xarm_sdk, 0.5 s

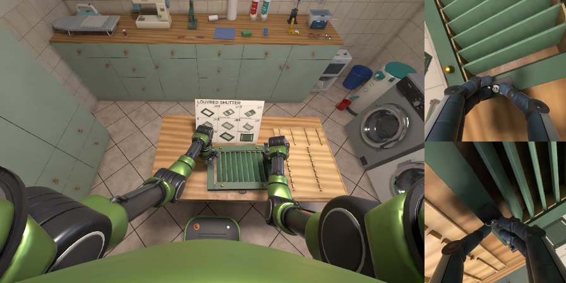R 524 -355 68, 27 10 -96, 40 89 21, 11, tips 0 -15 146, 12 13 147, -12 13 146. L 507 15 67, 9 -27 -96, -89 40 -20, 11, tips 0 15 145, 12 -13 147, -12 -14 147. Base. Camera 101 0 998, 49 1 -87, 2 -100 0
right.set_servo_cartesian([523.9, -355.4, 67.7, 167.9, 11.5, 153.2])
right.set_gripper_position(74)
right.move_thumb(0.0, -14.9, 145.9)
right.move_index(11.5, 13.4, 146.9)
right.move_middle(-11.5, 13.1, 146.3)
left.set_servo_cartesian([507.0, 14.6, 66.7, -168.2, -11.6, -116.6])
left.set_gripper_position(77)
left.move_thumb(0.0, 15.0, 145.5)
left.move_index(11.5, -13.3, 146.6)
left.move_middle(-11.5, -13.8, 146.7)
base.move(0.0, 0.0, 0.0)

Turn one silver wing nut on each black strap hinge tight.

right.set_servo_cartesian([522.1, -356.4, 67.8, 168.1, 11.2, 129.1])
right.set_gripper_position(69)
right.move_thumb(0.0, -13.9, 145.1)
right.move_index(11.5, 14.1, 147.1)
right.move_middle(-11.5, 12.6, 146.4)
left.set_servo_cartesian([505.9, 16.1, 66.7, -168.1, -11.6, -140.8])
left.set_gripper_position(71)
left.move_thumb(0.0, 15.0, 145.7)
left.move_index(11.5, -13.1, 146.8)
left.move_middle(-11.5, -13.1, 146.8)
base.move(0.0, 0.1, 0.0)
